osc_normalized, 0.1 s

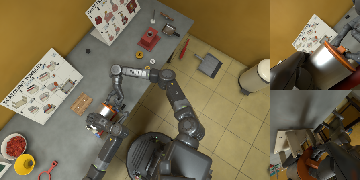R 462 -183 134, 13 99 0, -82 10 -56, 28, tips 15 25 124, 24 68 125, 7 68 126, -10 41 64, -21 39 58. L 476 -69 137, 33 16 -93, -94 13 -31, 96, tips 15 11 123, 21 -106 123, 4 -103 126, -12 -104 122, -28 -105 101. Base. Camera 214 -53 1225, 14 -25 -96, -89 -46 -1

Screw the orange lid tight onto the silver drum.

[-0.001, -0.038, 0.006, -0.010, -0.099, 0.000, 0.42, 0.000, 0.000, 0.000, 0.000, 0.000, 0.000, 0.000, 0.000, 0.000, 0.000, 0.000, 0.006, 0.000, 0.000, 0.000, 0.000, 0.000, 0.000, 0.000, 0.000, 0.000, -0.79, 0.000, 0.000, 0.000, 0.000, 0.000, 0.000, 0.000, 0.000, 0.000, 0.000, 0.000, 0.000, 0.000, 0.000, 0.000, 0.000, 0.000, 0.000]
